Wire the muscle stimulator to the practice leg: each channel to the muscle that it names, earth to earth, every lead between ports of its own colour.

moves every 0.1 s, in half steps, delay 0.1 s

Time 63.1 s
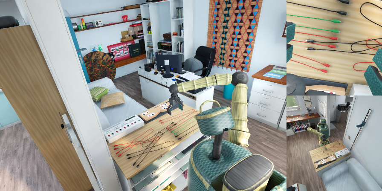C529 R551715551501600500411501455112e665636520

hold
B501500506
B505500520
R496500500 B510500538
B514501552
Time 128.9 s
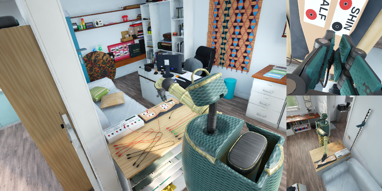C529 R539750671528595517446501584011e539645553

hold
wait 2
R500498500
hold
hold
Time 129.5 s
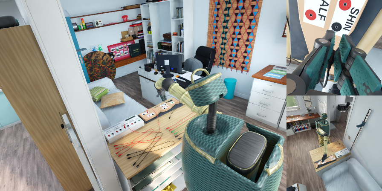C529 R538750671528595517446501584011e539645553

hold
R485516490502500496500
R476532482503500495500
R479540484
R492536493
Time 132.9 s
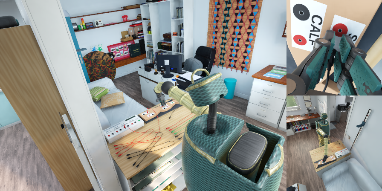C529 R535765669526595515447501585011e538654555

R500502500
R502500501
R504500502500500504500
R506498501
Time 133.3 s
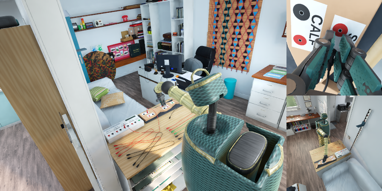C529 R535765669525596515447501585011e538653555

R506498501499500502500
hold
R504500502500500500500
hold
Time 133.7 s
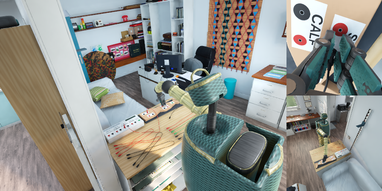C529 R535765669524596514447500585011e539652556

hold
R504500502500500500513
hold
hold
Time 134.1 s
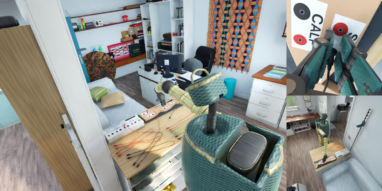C529 R535765669523596514447500585021e539652556

hold
hold
hold
hold
hold
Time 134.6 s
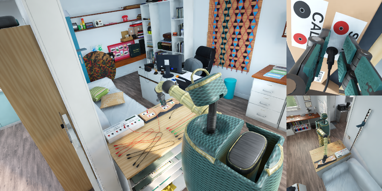C529 R535765669523596514447500585024e540652556

hold
R498500499
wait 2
R497486496
R495470493499500502500
R493446487495494509500
R495430479489488517540
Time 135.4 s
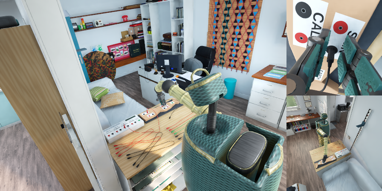C529 R535762669523596514447500584024e540650555

R504424472485484524540
R508424468482482524540
R513428464480482523540
R517430461478482524537
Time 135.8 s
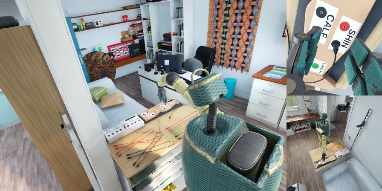C529 R535747663507600506438500578063e551633555

R524436456478482524500
R530440455479482522500
R532444451477482521500
R532448449475482520500
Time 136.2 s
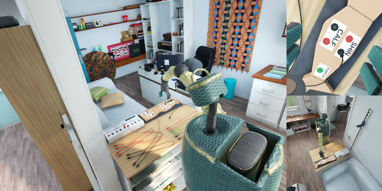C529 R540733654490599491428499569100e569618556

R538454448475482520500
R542458445473482520500
R542464445473482520500
R544474444472482517500
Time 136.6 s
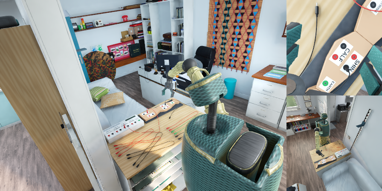C529 R548723643478593472419499559100e586611557

R545486443472482517500
R543500446471482516500
R534520459472482514500
R522536476473482512500
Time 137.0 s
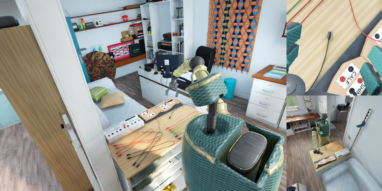C529 R557720632472583451413499548100e600610560

R513536489476486510500
R506526497484492507500
R501510498494496503500
hold
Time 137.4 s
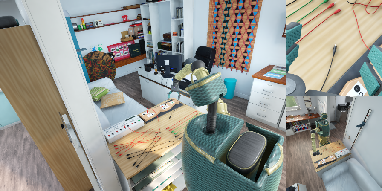C529 R560727629472571436408499540100e604621567

hold
hold
R494514494497500501460
R484528487491502504460
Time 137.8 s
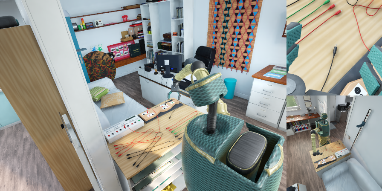C529 R560727629472571435408499539100e604622567

R473550478484504507460
R466566474479506509463
R465578472475508512500
R467580473475508512500
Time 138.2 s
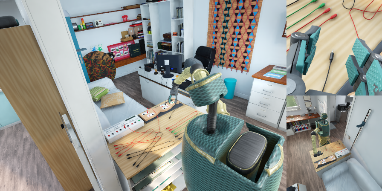C529 R555737625467562429409499541046e603630572

R469580474477508513500
R470580476477508513500
R480578482477510513500
R487568491477510513500
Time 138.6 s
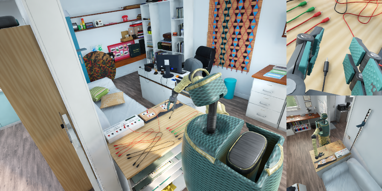C529 R548754619459546421411500546044e602649579

R494550494483506511500
R499530497490504506500
R499512497496502503500
hold
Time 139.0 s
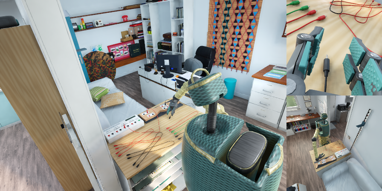C529 R547766618452532418413500550044e602664583

R498498499
hold
R498500499500502500484
R499510497500506500500
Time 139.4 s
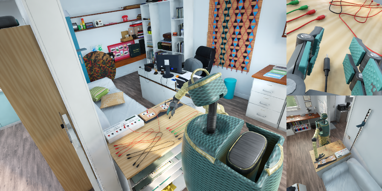C529 R547767618452531418414500551044e602665583

R499522497499508502500e499512502
R499528497499506502500e498520504
R498528499e494522503
R500522500e495518502
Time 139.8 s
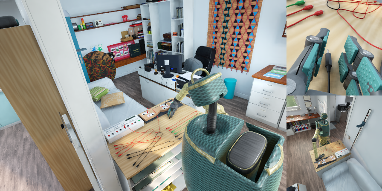C529 R546771618448530420416499554028e602667583

R499516497e499514502
Re499508502
R499504497500500500472
hold
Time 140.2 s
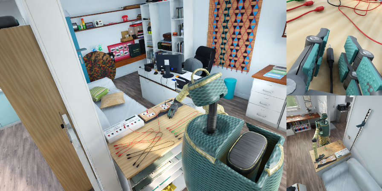C529 R547774618448530420416499554027e602670583

hold
hold
hold
hold
Re512504502
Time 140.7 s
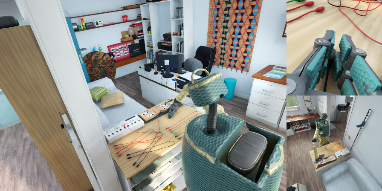C529 R547774618448530420416499554011e602670583

Re534510505
Re548512504
R500502500e555514503
Re558518502
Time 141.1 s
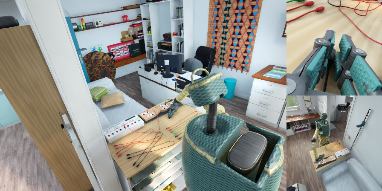C529 R547774618448530420416499554011e607672584

Re554522502
Re550524500
Re546524500
Re547526498
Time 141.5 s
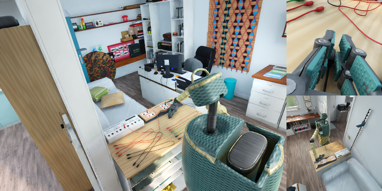C529 R546774618448530420416499554011e618676585

Re545528497
Re546530496
R500500500e540532497
Re539530496
